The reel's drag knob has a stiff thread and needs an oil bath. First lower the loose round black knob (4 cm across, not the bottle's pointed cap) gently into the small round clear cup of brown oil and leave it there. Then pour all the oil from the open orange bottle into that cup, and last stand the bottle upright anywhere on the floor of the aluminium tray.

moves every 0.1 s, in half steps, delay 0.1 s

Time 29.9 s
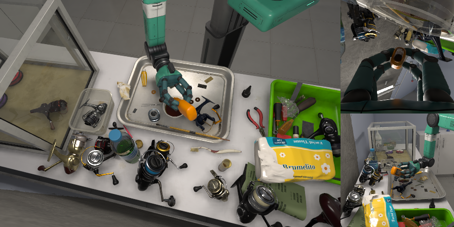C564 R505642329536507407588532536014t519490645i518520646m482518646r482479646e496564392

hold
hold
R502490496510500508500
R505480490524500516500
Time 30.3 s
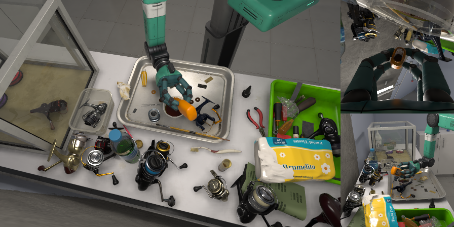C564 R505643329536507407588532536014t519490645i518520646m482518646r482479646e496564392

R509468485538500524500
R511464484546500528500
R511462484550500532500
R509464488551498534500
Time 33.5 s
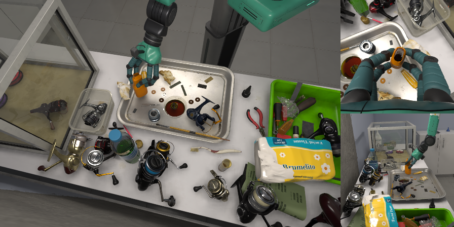C564 R468647355462579453420497559014t519490645i518520646m482518646r482479646e513524394

hold
R500504500
hold
hold
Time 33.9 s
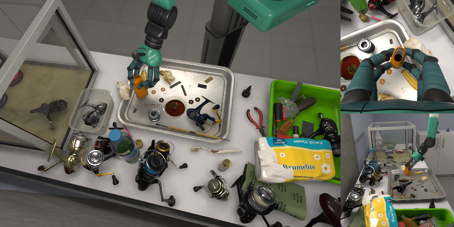C564 R468649355462579453420497559014t519490645i518520646m482518646r482479646e511527393

hold
hold
hold
hold
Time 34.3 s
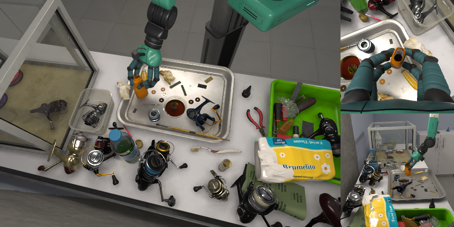C564 R468649355462579453420497559014t519490645i518520646m482518646r482479646e511527393

hold
hold
hold
hold
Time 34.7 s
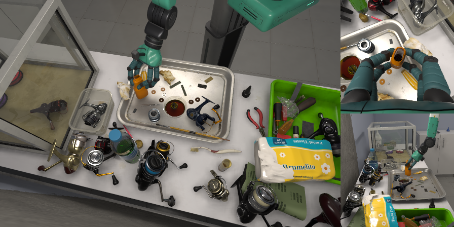C564 R468649355462579453420497559014t519490645i518520646m482518646r482479646e511527393

hold
hold
hold
Rt500512495i500480493m500480492r500520493
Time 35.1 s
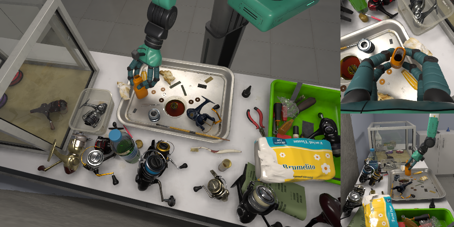C564 R468649355462579453420497559014t519490645i518520646m482518646r482479646e511527393

Rt500502499i500496499m500496499r500504499
Rt500498500i500501500m500502500r500498500
Rt500496500i500503500m500504500r500497500
R500502500t500489500i500507500m500508500r500493500
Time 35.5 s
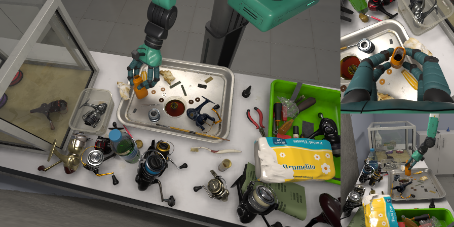C564 R468649355462579453420497559018t519488646i518521646m482520647r482477646e511527393

Rt500475500i500519500m500519500r500481500
Rt500479500i500516500m500513500r500483500
Rt500488500i500508500r500492500
Rr500502500
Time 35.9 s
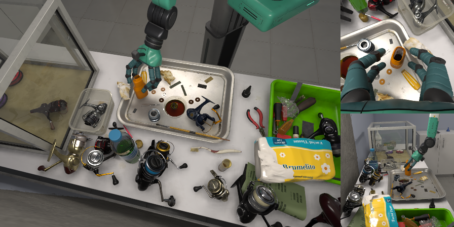C564 R468649355462579453420497559055t519465646i518537646m482535647r482461646e511527393

Ri500498500
R501496502
R506488506
R509474511
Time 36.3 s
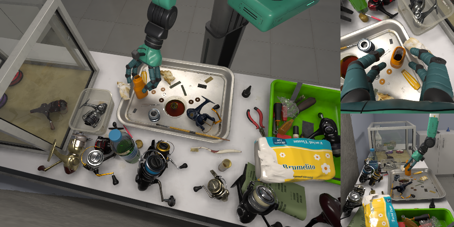C564 R468649356462579453420497559055t519465646i518536646m482535647r482465646e511527393

R514460519
R518444526
R524432532
R528422534
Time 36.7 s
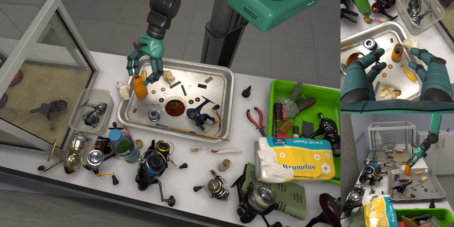C564 R471641359462579452420497559054t519465646i518536646m482535647r482465646e515520396

R528422534
R526430531
R521444527
R513460518
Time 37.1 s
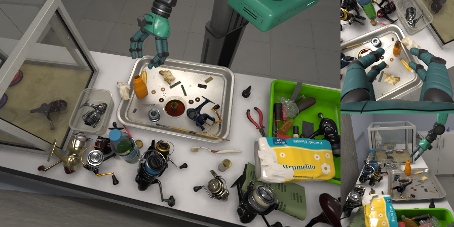C564 R476626366462579453420497560054t519465646i518536646m482535647r482465646e525507403

R507480507
R501494502
hold
hold
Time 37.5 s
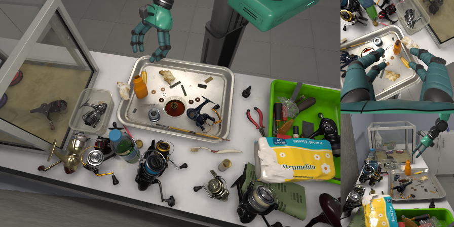C564 R478622368462579452420497559054t519465646i518536646m482535647r482465646e530503406

hold
hold
hold
hold
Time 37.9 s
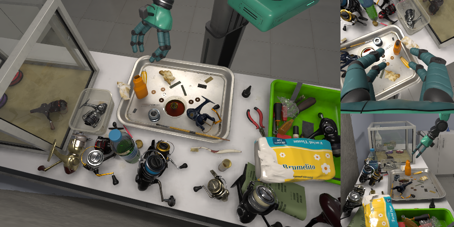C564 R478622368462579453420497559054t519465646i518536646m482535647r482465646e529503406

hold
hold
hold
hold
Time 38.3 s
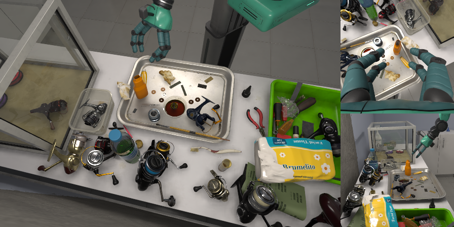C564 R478622368462579453420497559054t519465646i518536646m482535647r482465646e529503406

hold
hold
hold
hold
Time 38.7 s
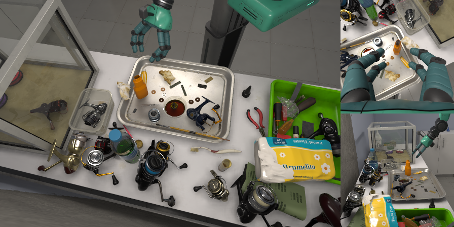C564 R478622368462579453420497559054t519465646i518536646m482535647r482465646e529503406

done
